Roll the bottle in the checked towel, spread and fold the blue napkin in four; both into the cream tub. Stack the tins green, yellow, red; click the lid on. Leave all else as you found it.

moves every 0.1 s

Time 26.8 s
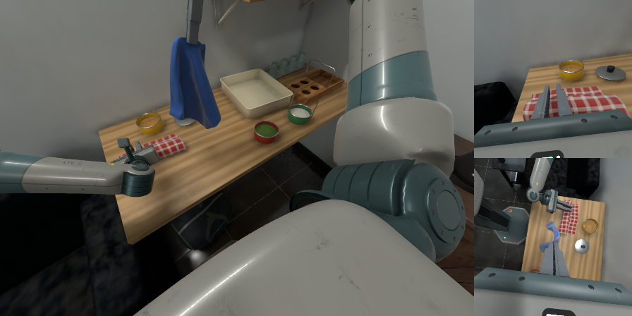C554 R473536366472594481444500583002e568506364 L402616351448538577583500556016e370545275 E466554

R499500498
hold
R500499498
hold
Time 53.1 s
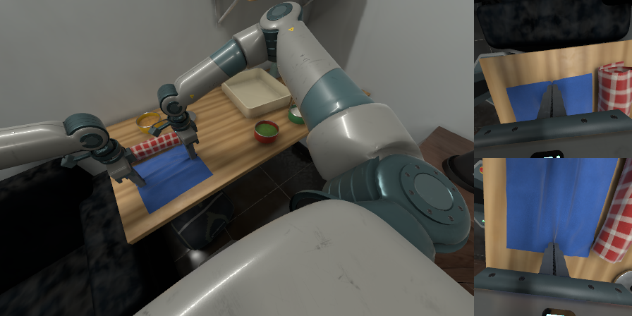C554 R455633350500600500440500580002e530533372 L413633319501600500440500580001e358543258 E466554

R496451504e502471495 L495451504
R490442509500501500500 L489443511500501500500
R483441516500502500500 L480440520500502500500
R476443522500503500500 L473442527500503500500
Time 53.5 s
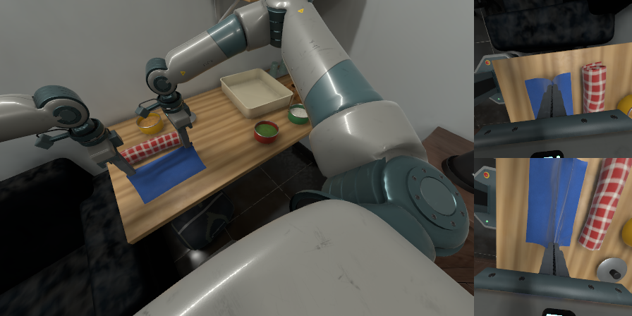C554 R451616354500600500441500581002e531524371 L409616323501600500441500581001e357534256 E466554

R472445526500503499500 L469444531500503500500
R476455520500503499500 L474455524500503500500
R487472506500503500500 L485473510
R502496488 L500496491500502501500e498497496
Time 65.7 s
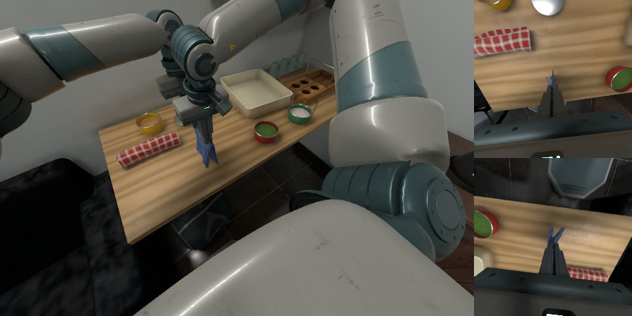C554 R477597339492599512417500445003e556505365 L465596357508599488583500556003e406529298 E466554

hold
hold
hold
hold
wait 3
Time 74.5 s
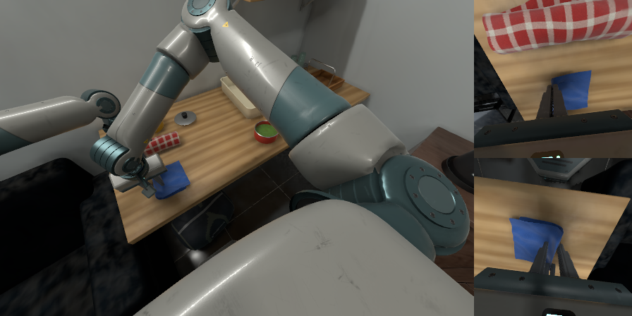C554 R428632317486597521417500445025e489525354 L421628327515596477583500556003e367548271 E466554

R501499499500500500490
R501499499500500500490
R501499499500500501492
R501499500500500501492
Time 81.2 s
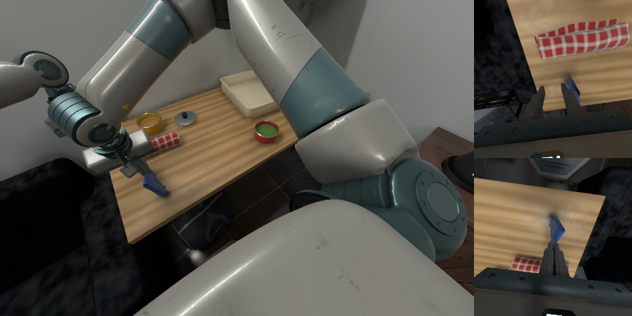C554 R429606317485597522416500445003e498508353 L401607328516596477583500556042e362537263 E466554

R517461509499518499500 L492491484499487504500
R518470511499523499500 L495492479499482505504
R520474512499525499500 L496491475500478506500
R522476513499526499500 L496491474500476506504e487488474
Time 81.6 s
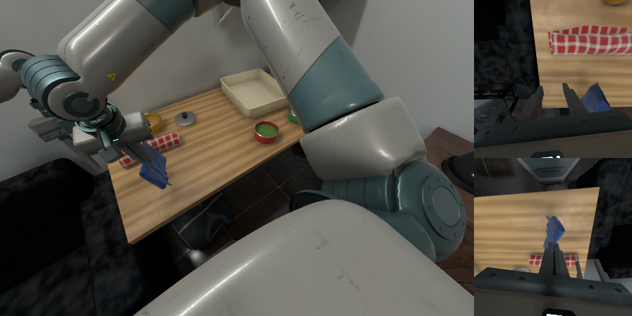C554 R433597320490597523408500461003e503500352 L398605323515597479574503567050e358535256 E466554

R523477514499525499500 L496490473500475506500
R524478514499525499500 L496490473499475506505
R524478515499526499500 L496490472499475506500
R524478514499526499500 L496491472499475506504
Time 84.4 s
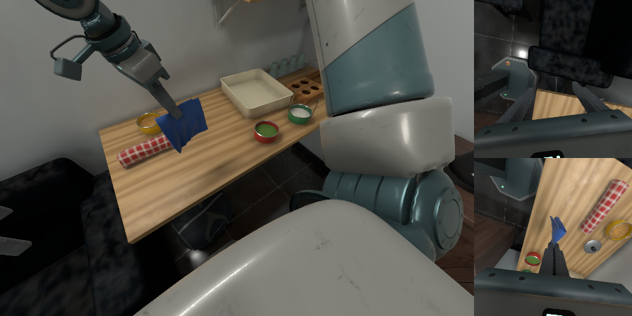C554 R461569339520595522424500565003e525481348 L387587269501600500418500558101e346520194 E466554

hold
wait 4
L502498500
R502499500
hold
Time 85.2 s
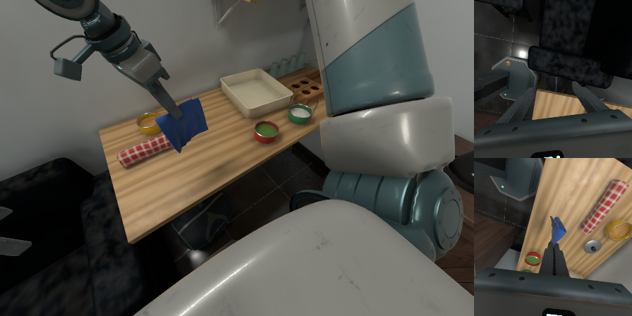C554 R461569339520595522424500565003e525481348 L387587269500600500418500558101e346520194 E466554

L502499500
hold
hold
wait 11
B501496497
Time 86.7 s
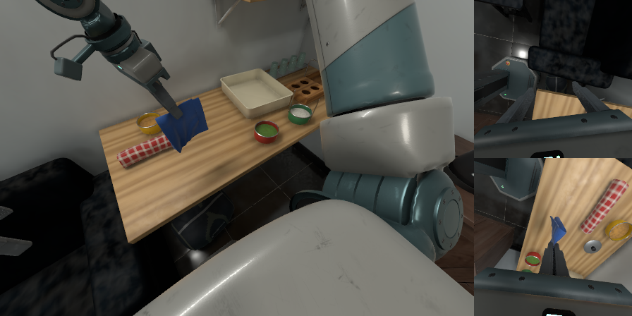C554 R461569339520595522424500565003e526481348 L387587269501600500418500558101e346520194 E466554

B505488491
B509476482
R504501504 B513465473
R505501504499500501500 B516455466
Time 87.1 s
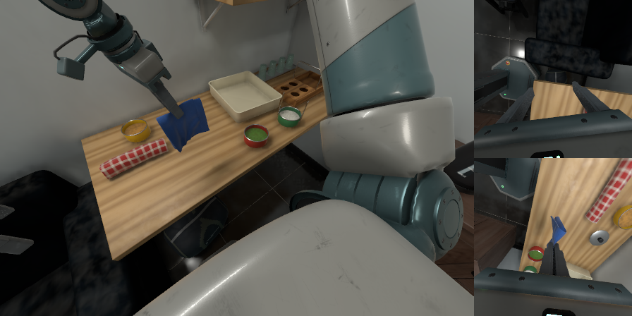C553 R461569340520595522424501565003e524482348 L388587270501600500418500558101e346520192 E466554

R504500502 B519447460
B521441456
B522438452
B523436451
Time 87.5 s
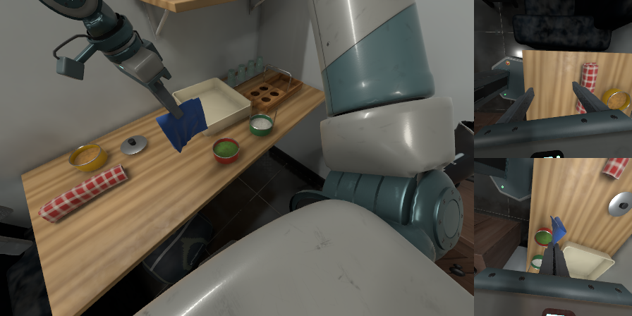C554 R461570339519596522424500565003e522481346 L387587269501600500418500558101e345520189 E466554

B522437452
B521440454
B519445458
B517453463
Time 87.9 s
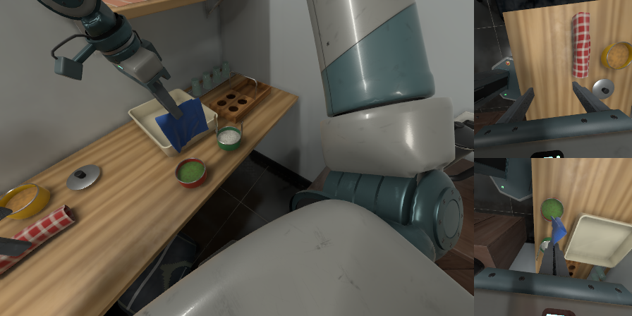C554 R461570338519596522424500565003e522481345 L387587268500600500418500558101e344520189 E466554

B514462470
B510473478
B506484488
hold
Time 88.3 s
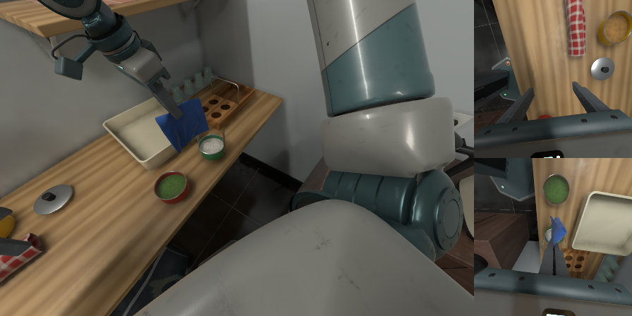C554 R461570338519596522424500565003e525481347 L387587268500600500418500558101e345520193 E466554

hold
hold
hold
hold
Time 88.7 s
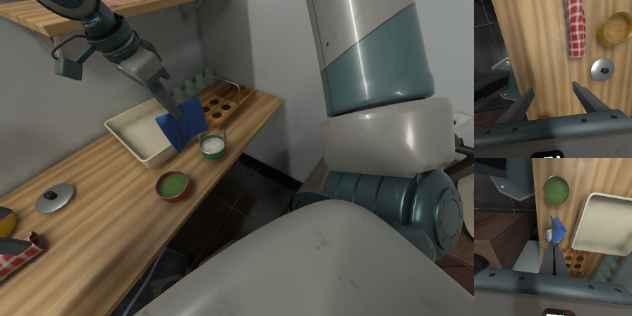C554 R461569339520595522424500565003e526481349 L387587269501600500418500557101e346520195 E466554

hold
hold
hold
R501499499
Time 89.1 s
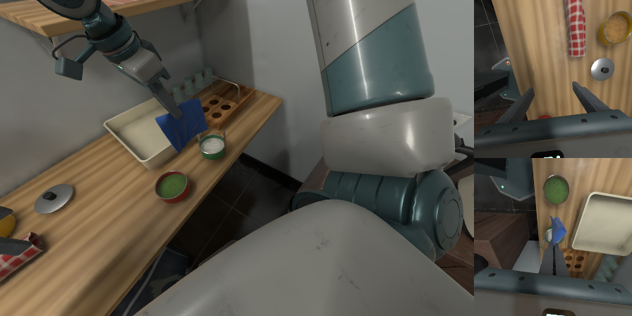C554 R461569339519596522424500565003e526481348 L387587269501600500418500557101e346520194 E466554

hold
hold
hold
hold
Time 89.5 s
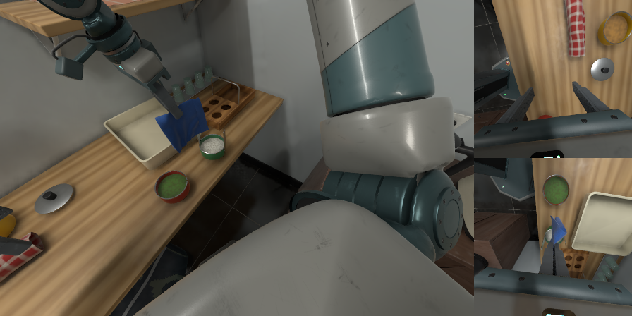C554 R461570339519596522424500565003e526481348 L387587269500600500418500557101e346520194 E466554

hold
hold
hold
E505500
E526499
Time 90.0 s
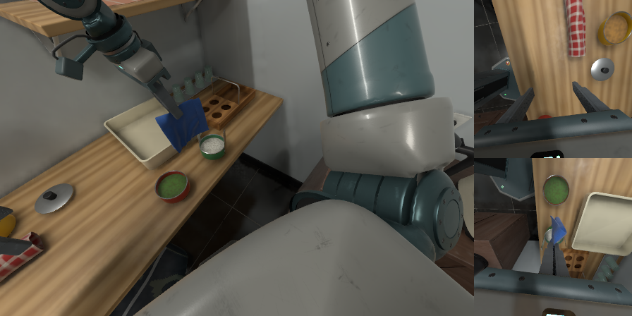C554 R461570339519596522424500565003e526481348 L387587269500600500418500558101e346520195 E466554

E558498
E591497
E615496
E622495
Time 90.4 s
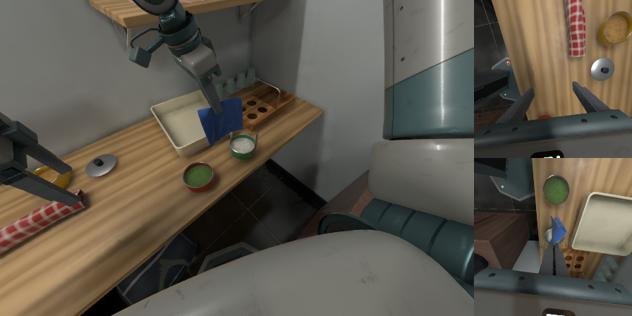C553 R495570346525596515447500585003e560482335 L404587302501600500440500580101e342520243 E484553

E611496
E582497
hold
hold
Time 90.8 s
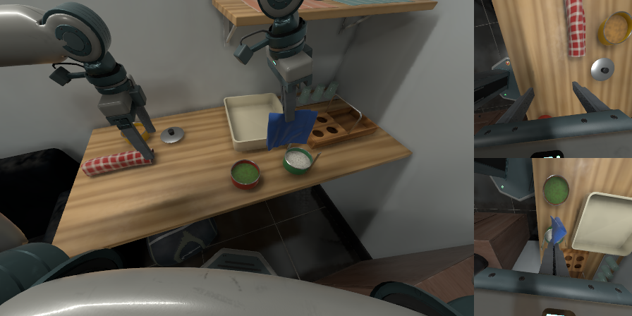C552 R538570340529596505482500598003e594482306 L436588332501600500473500596101e357520300 E506552

hold
hold
hold
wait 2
R490501501503500501500 L492503502
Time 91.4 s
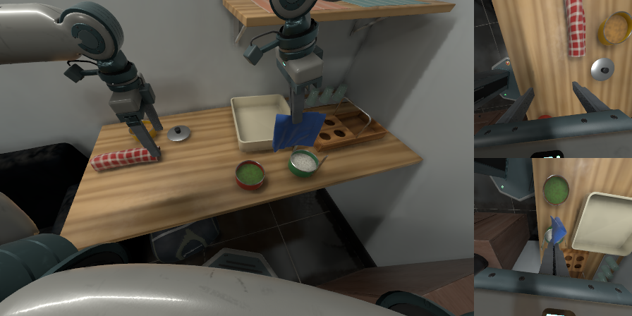C552 R542570338529596504487500599003e597482301 L441588335501600500477500597101e360520307 E508552

R477503505506500501500 L482508506
R459506510511500501500 L467516511
R450509516516500502500e457493510 L455522515
R469511523519500503500 L446526517
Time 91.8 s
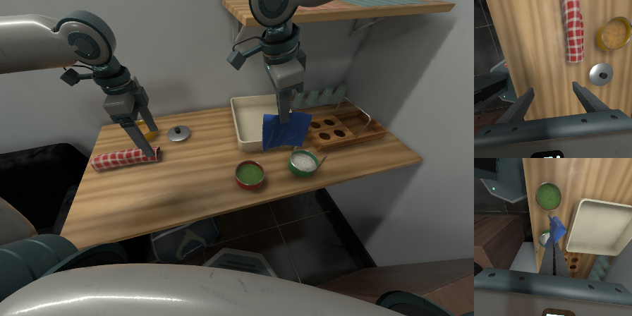C552 R532572341529595512487491599003e589481304 L433592338501600500478500597101e355526302 E508552

R498513528521500504500 L442528518
R528519530522500504500 L443528519
R543527529522500504500 L444528519
R536541524520500504500 L443528519e485521474
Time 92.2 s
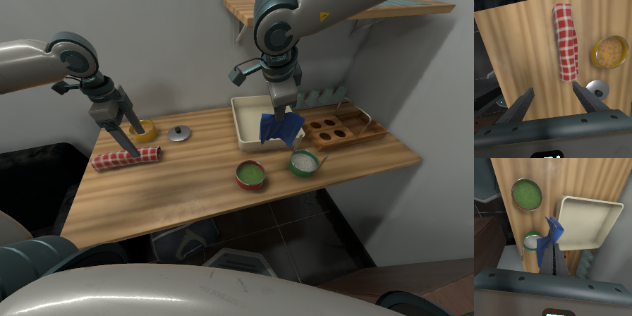C552 R536577350525591534488468594003e592481303 L415601344501600499478501597101e348536292 E508552

R521552521518500503500 L440529519e486518474
R505555529513500502500 L440528519
R496552539e485537533 L442527519501499501500
R494549548e483540534 L452523516
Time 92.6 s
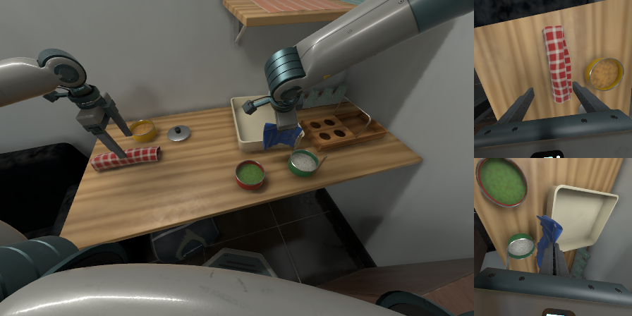C552 R540593359524585547489454588003e593490310 L396610351501600499477501597101e343541284 E508552

R494549551e482542533 L464517513
R495549551e483545532 L478510507
R495548550e482546530
R494543552e488552528
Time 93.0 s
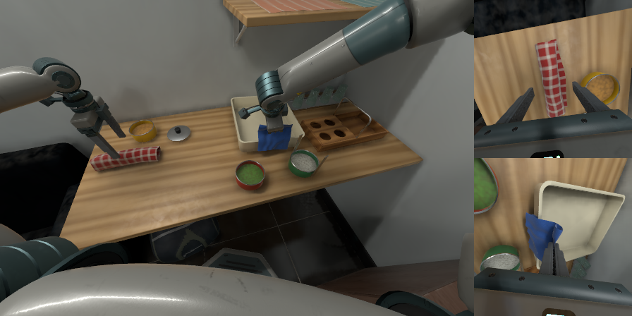C552 R538609375524585548489454588003e588503319 L387615354501600500477501597101e342543281 E508552

R493538554e492555525
R493532555
R494528556
R493523556
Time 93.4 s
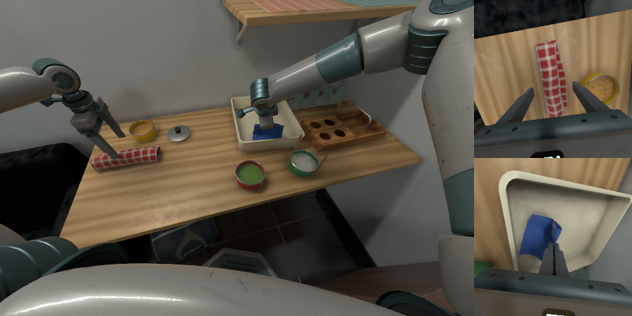C552 R536621392523585547489454588003e584518327 L387615354500600500477500597101e342543281 E508552

R493520555
R493517553
R494515550
R495513544
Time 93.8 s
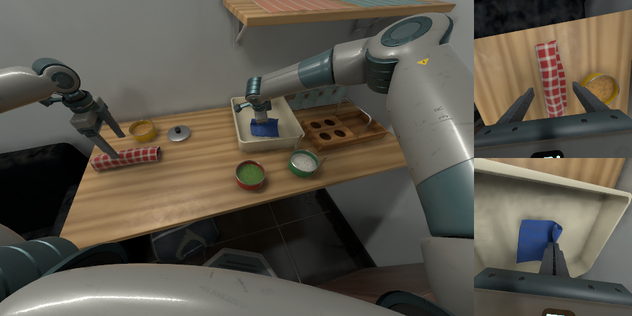C552 R533627409524585548489454588003e577529331 L387615354500600500477500597101e342543281 E508552

R496510537
R497506524
R499502512501500500517
hold
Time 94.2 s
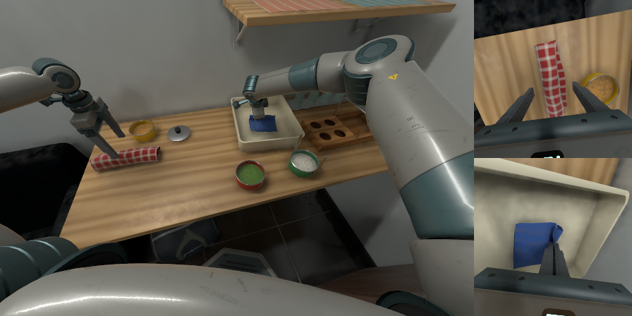C552 R532630419523585548489453588003e572536332 L387615354500600500477500597101e342543281 E508552

hold
hold
R501499501
R499499509
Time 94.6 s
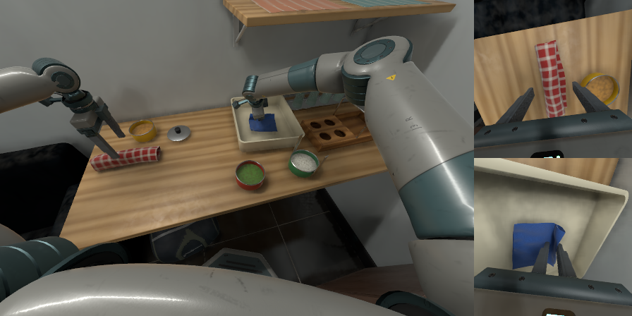C552 R532630420524584548489453588020e571536333 L387615354500600500477500597101e342543281 E508552

R498498518
R497495525
R497490526
R498473513
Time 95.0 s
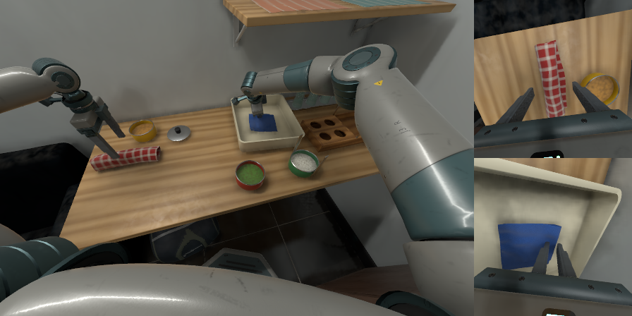C552 R531630426524584548489453588020e567540333 L387615354500600500477500597101e342543281 E508552

R501459494
R505454468e523455492
R509459448e534447487
R512465436499500501500e540447483
